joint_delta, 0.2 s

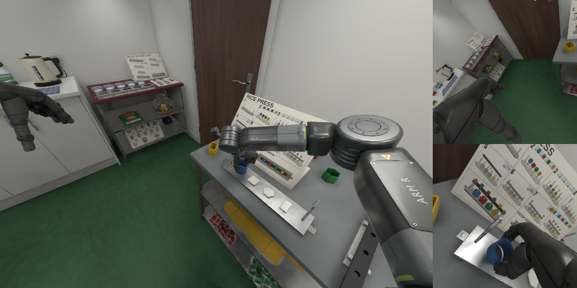R joints 104 24 -111 90 -114 93 -58, 566 -169 57, -1 -1 -100, 57 -82 0, 49, tips 15 14 124, 24 78 125, 6 77 125, -10 43 56, -22 42 51. L joints 97 67 -49 103 79 -100 30, 472 371 324, 0 0 -100, -100 0 0, 96, tips 15 12 123, 21 -106 124, 4 -106 125, -13 -107 122, -28 -104 102. Torso joints 227. Base. Head -6 33. Camera 135 -7 526, 78 -8 -62, -10 -100 1

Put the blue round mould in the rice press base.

R492502496502491492508485t501511499i500494499m500496499r500500500l500500500 B500500500
